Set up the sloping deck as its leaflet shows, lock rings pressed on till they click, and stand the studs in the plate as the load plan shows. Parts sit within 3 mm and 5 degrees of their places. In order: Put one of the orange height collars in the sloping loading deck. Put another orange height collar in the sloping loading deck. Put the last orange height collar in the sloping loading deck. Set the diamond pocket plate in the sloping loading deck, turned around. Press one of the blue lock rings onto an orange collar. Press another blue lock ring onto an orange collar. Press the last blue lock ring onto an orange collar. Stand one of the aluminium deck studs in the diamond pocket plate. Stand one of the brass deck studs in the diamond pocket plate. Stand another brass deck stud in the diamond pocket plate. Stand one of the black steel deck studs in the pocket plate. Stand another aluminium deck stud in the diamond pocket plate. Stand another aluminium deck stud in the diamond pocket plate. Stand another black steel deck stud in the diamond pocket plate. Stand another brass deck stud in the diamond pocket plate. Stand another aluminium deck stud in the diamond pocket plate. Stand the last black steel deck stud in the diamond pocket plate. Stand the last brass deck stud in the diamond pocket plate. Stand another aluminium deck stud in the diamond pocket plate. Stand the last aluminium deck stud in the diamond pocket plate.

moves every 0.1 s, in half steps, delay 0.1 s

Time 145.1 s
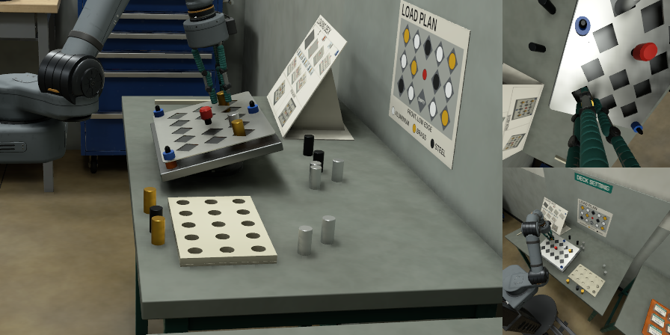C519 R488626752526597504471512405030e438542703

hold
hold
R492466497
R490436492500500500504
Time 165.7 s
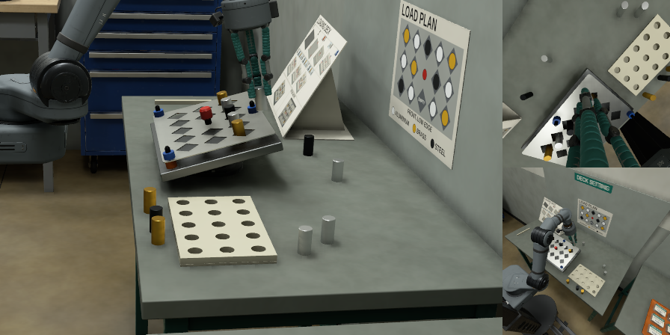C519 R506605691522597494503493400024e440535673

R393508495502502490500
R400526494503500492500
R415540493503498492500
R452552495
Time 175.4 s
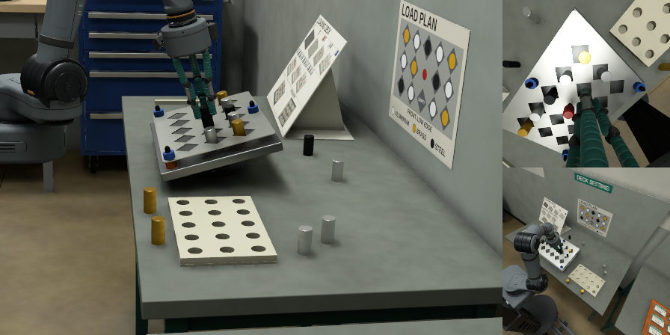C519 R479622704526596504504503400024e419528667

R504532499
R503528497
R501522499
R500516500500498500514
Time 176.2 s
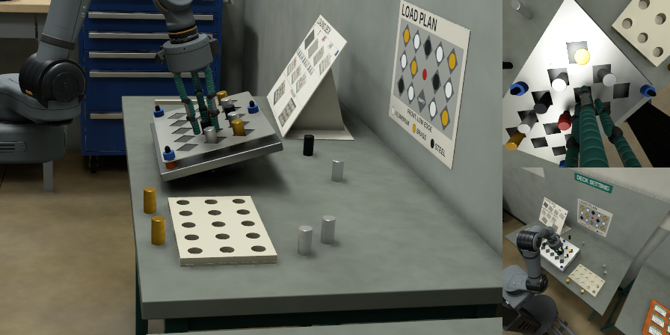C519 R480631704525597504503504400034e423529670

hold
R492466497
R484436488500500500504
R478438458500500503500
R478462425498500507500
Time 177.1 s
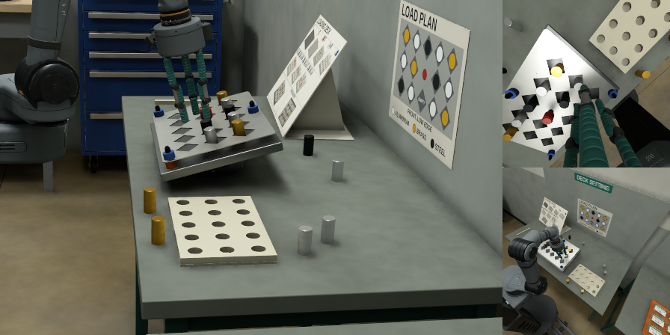C519 R474620685521598504504503400038e411527658

R484512390497500508500
R485512392497500508500
R484512393497500508500
R484510390495500510500
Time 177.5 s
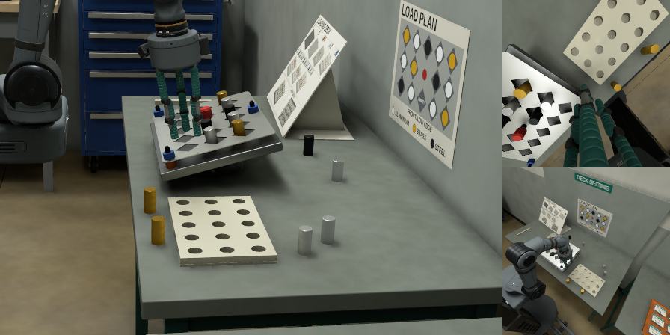C519 R471622662515599504504503400038e407527652

R484510390495500510500
R484512393497500508500
R485512392497500508500
R485510392497500508500
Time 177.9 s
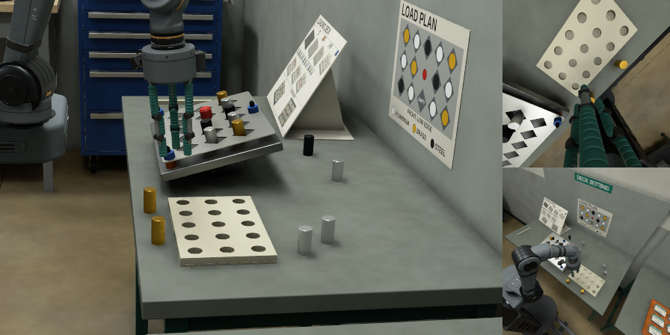C519 R467624639508600502504502400038e409528646

R484510393497500508500e519518456
R483514399497500508500
R487526420497500506500
R494540452497500503500
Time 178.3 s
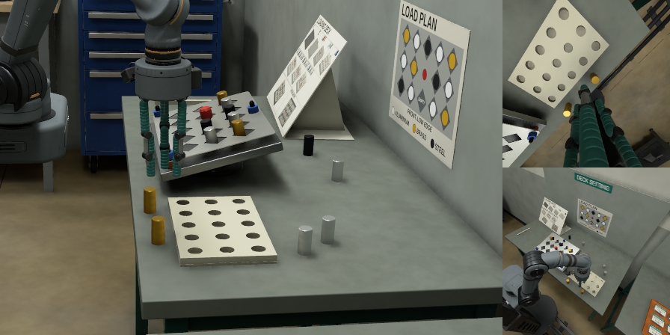C519 R464627616502600502505501400038e413532637

R497542479
R499536496
R501522501
hold
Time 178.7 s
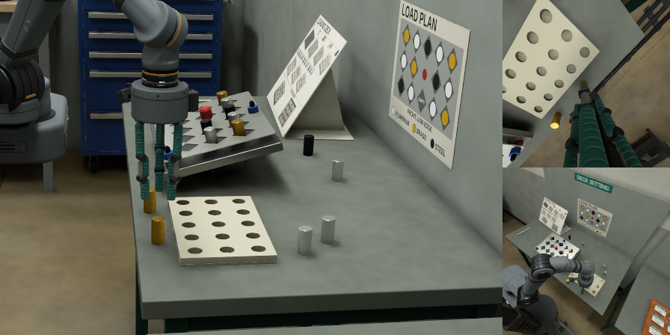C519 R463635609500600501505501400038e417535633

hold
hold
hold
R500500500
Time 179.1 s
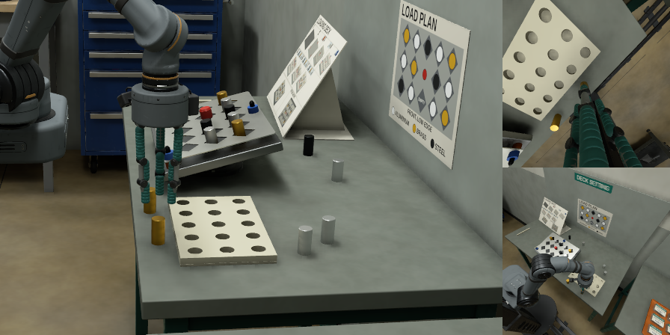C519 R463636609500600500505500400038e417535633

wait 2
R499522501
R498544504499502501500
R498552504
R500548503
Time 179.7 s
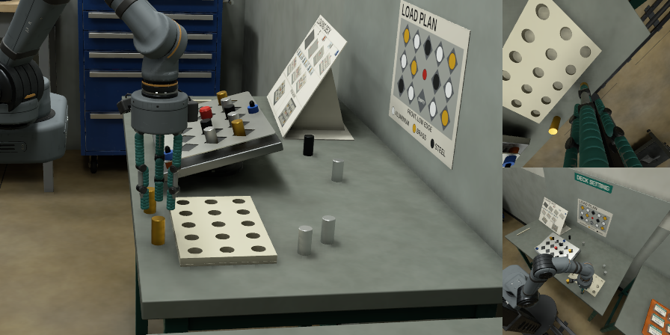C519 R463640610500600500504500400038e419536632

R499540501
R499532501
R500518500
hold
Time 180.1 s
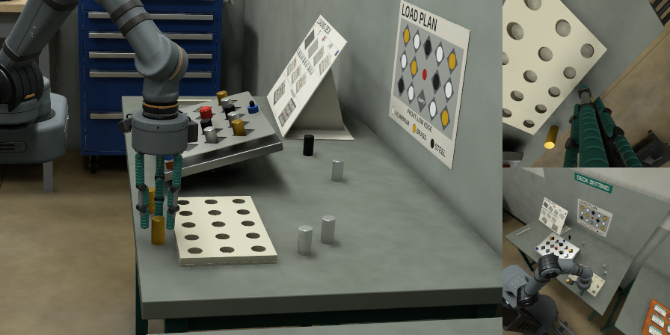C519 R463649610499600500504500400038e423539630

hold
R500500500500500500476
hold
hold
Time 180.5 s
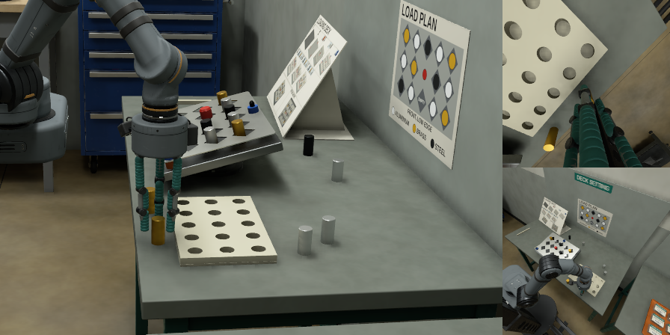C519 R463650610500600499504499400038e423539630

hold
hold
hold
hold
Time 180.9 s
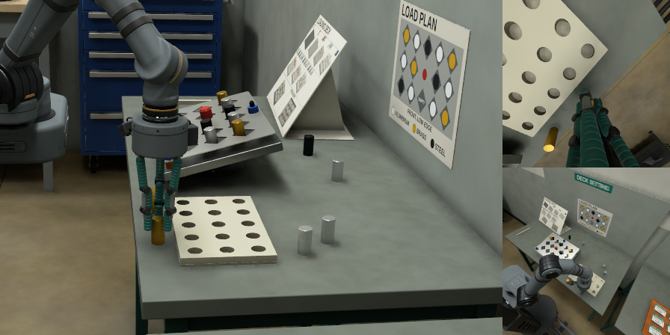C519 R463650610500600499504499400025e424539630

hold
R501468507
R502436520
R503430551500500497500
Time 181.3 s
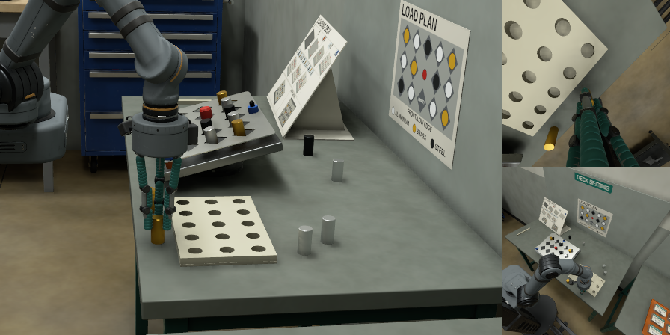C519 R463648611499600500504500400024e423538631

R505442580502500496500
R507452597503500494500
R508456601503500494500
R507458602503500494500
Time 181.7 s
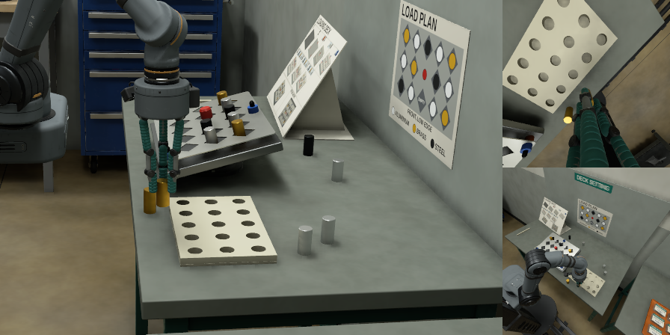C519 R464635625503600500504500400024e414531641

R507458602503500494500
R507460602503500494500
R508462604503500494500
R508464604503500494500
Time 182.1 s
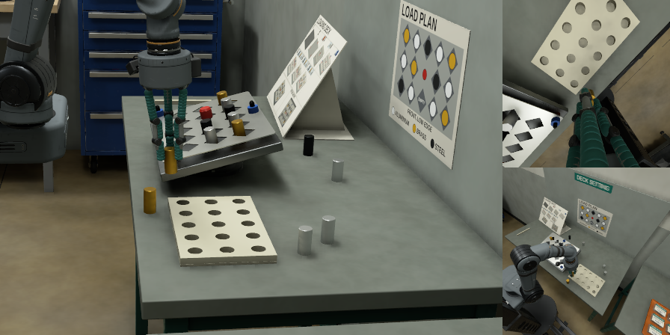C519 R465627647508600501503501400024e407527649

R507466605503500494500
R507468605502500493500
R507470605502498493500
R508474607503498494500
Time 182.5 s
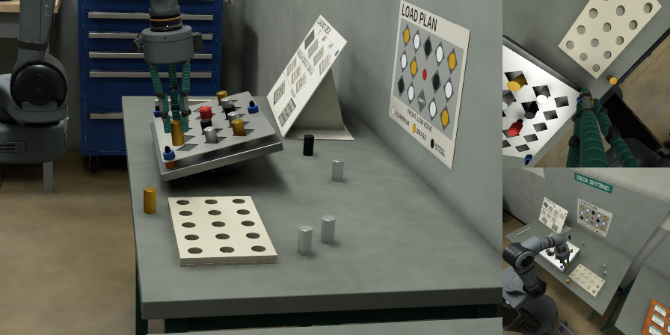C519 R466619669512599501503501400024e405526654

R506476608503500494500
R506478608503500494500
R506480608502500493500
R506484608502500493500
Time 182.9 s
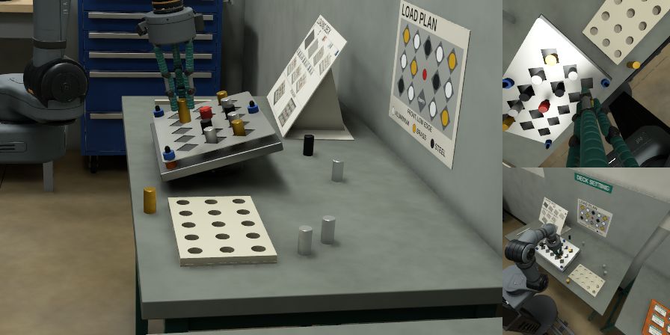C519 R468614692517599502504502400024e409526659

R506486608503498494500
R506486608505498493500
R506488608503500492500
R507500602503500492500e534512561
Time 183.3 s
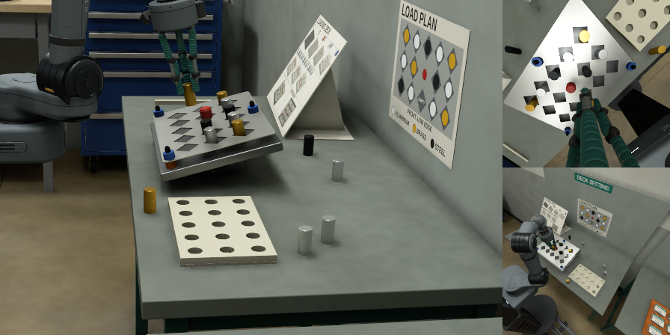C519 R469611715521598503504502400024e417526669

R511514590
R513532556503500497500
R516546529503498497500
R512548508
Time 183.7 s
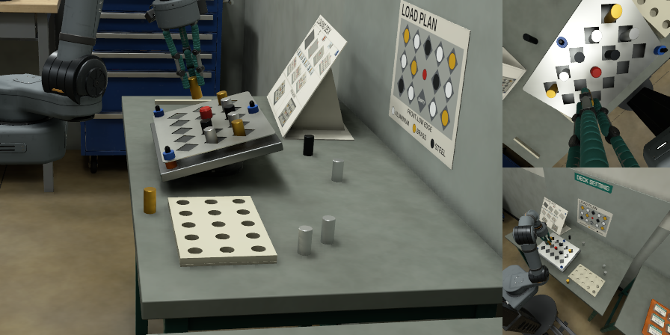C519 R472614733525597504504503400024e424529682

R510538499
R506520497
hold
hold
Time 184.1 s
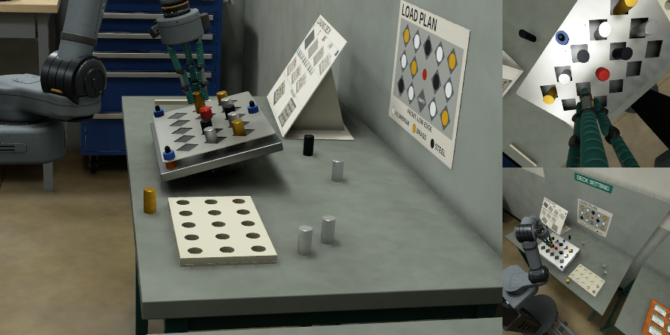C519 R474622734525597504504503400024e426530685

hold
hold
R506518500500502500500
R508536500
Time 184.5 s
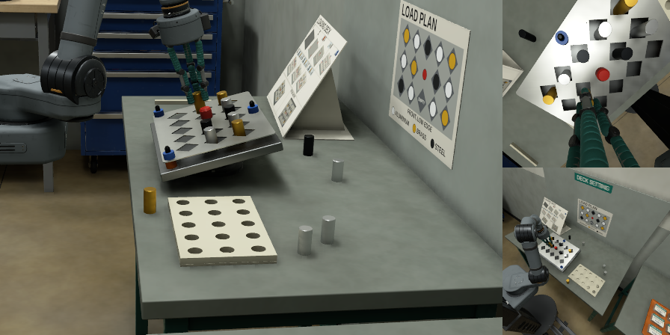C519 R474622734525597505504504400024e426530685

R506540500
R503530500500500500515
R500514500500500500510
hold
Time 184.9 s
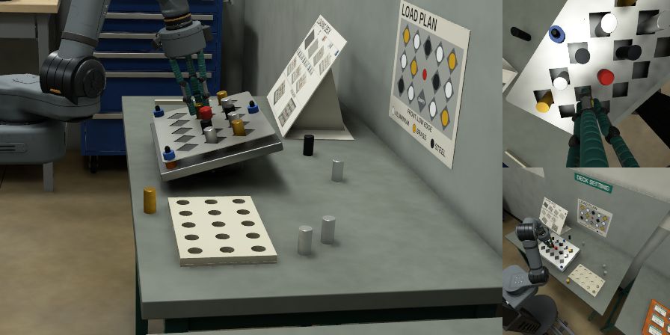C519 R475630735525597504503503400026e428532688

hold
hold
hold
R493468498
R490438495500500500503
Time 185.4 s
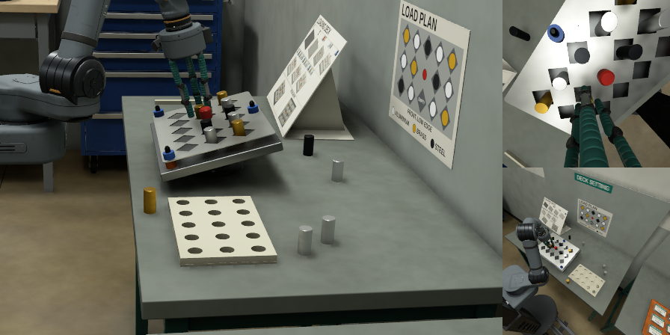C519 R475630735525597504503503400034e429532689

R516430485499500501500
R552442474
R583460470494500503500e531514499
R598476465e548518511
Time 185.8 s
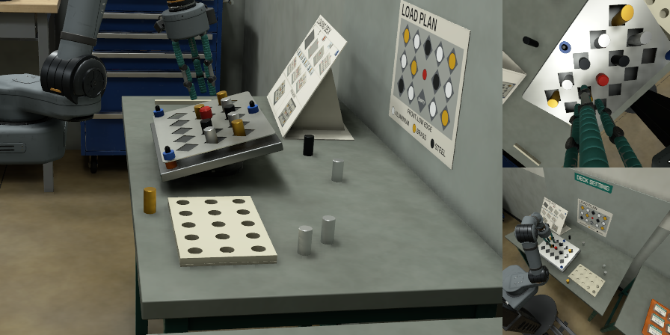C519 R479617732525597504504503400037e427530684

R601486462496502501500e557520515
R604490465496500501500
R604496465494500503500
R602500464496500501500
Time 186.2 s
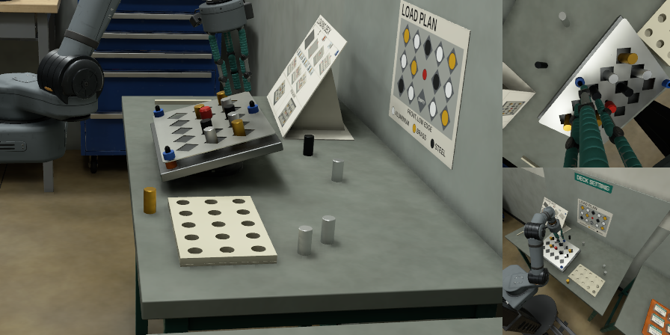C519 R500613724523597500504500400037e439534687

R601506465494500500500
R601512465
R601518465496502498500
R599522463494502500500
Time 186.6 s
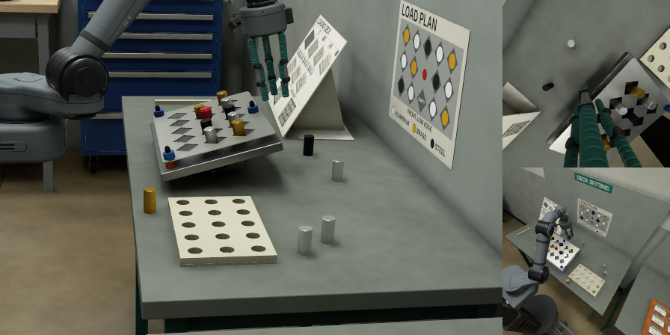C519 R521614717520598497504497400037e455542691

R599526466494500500500
R598530468496500498500
R585540471496500498500
R568550476496500498500
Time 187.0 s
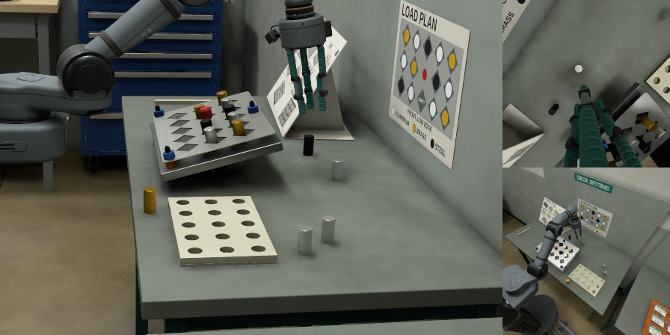C519 R542619710519598494503494400037e473554696

R545556486
R527554491
R516546494
R511538498e506522492
